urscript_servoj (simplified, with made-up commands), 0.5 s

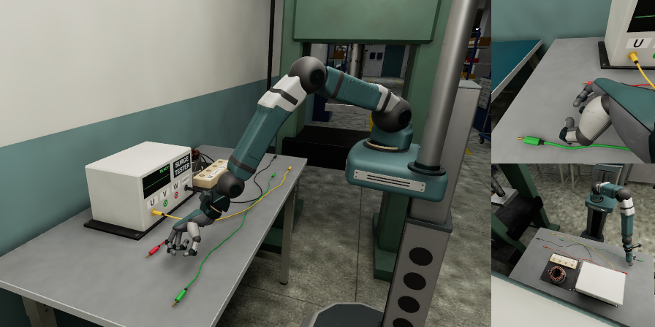R joints -51 63 86 -11 71, 467 556 48, -20 65 -73, 96 -2 -28, 15, tips 17 26 106, 17 68 108, 6 43 74. Torso joints 707. Base. Camera -16 1090 572, 45 -83 -34, -87 -49 2
servoj([-0.8854, 1.1026, 1.5049, -0.1836, 1.2407])
rq_move(215)
set_thumb([0.017, 0.026, 0.106])
set_index([0.017, 0.068, 0.108])
set_middle([0.006, 0.043, 0.074])
set_torso([0.707])
set_base([0.000, 0.000, 0.0000])

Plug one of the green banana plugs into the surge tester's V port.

servoj([-0.9828, 1.1128, 1.5081, -0.2649, 0.9548])
set_thumb([0.018, 0.026, 0.106])
set_base([0.000, 0.000, -0.0001])
